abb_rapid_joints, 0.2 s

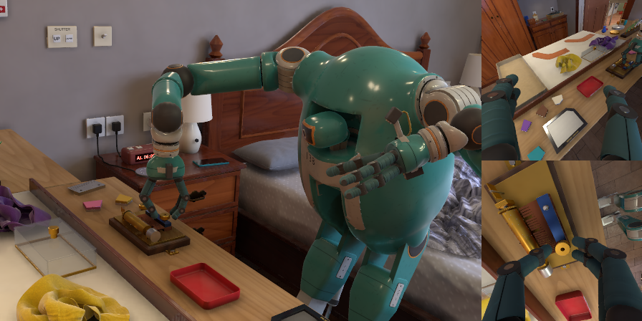R joints 79 57 -66 100 -99 85 78, 489 -185 67, 1 1 -100, -94 33 0, 30, tips 0 -24 145, 12 23 146, -12 23 147. L joints 12 58 34 133 -97 66 -102, 445 309 306, 76 -50 -41, -61 -78 -17, 126, tips 0 75 145, 12 -74 147, -12 -74 147. Torso joints 455. Base. Camera 1176 919 630, -61 -73 -31, -78 62 7
T_ROB_R: MoveAbsJ [79.1,57.0,-66.0,99.6,-99.5,84.7,78.2], vmax, fine, tool0;
T_ROB_R: g_MoveTo 29.9;
T_ROB_R: Set_thumb [0.0,-23.7,145.3];
T_ROB_R: Set_index [11.5,23.5,146.4];
T_ROB_R: Set_middle [-11.5,23.1,146.7];
T_ROB_L: MoveAbsJ [11.6,57.6,34.0,133.4,-97.4,66.3,-101.9], vmax, fine, tool0;
T_ROB_L: g_MoveTo 126.1;
T_ROB_L: Set_thumb [0.0,75.1,145.4];
T_ROB_L: Set_index [11.5,-74.1,146.5];
T_ROB_L: Set_middle [-11.5,-74.1,146.5];
Set_torso [455.1];
Set_base [0.0,0.0,0.0];

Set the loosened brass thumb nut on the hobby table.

T_ROB_R: MoveAbsJ [77.6,56.5,-64.2,99.2,-100.2,85.9,106.6], vmax, fine, tool0;
T_ROB_R: g_MoveTo 20.2;
T_ROB_R: Set_thumb [0.0,-18.7,145.3];
T_ROB_R: Set_index [11.5,18.5,146.4];
T_ROB_R: Set_middle [-11.5,18.1,146.7];
